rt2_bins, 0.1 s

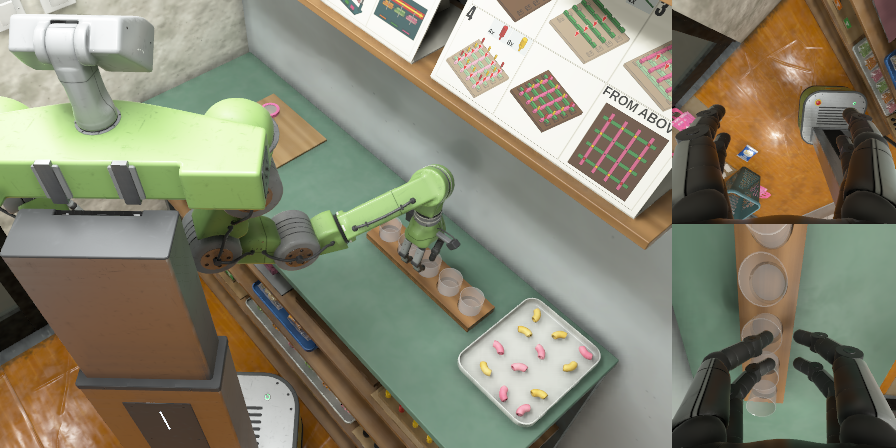R 208 -548 91, 0 0 -100, -74 68 0, 22, tips 18 -19 147, 18 19 147, -18 18 147, -18 -19 147. L 315 369 67, 0 0 -100, 0 -100 0, 126, tips 18 74 147, 18 -74 147, -18 -74 147, -18 74 147. Base. Camera -698 -389 1333, 63 3 -78, 3 -100 -1

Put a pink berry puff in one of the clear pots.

0 128 128 128 128 128 128 211 128 128 128 128 128 128 128 128 128 128 128 128 128 128 128 128 128 128 0 128 128 128 128 128 128 128 128 128 128 128 128 111 112 128
